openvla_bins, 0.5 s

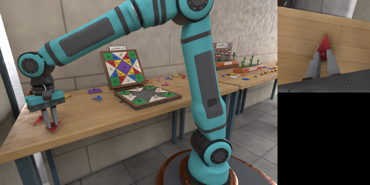R -331 118 556, 4 95 30, -62 26 -74, 15. Camera 286, -4 -95 -29

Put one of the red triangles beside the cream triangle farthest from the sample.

135 96 124 128 133 129 28
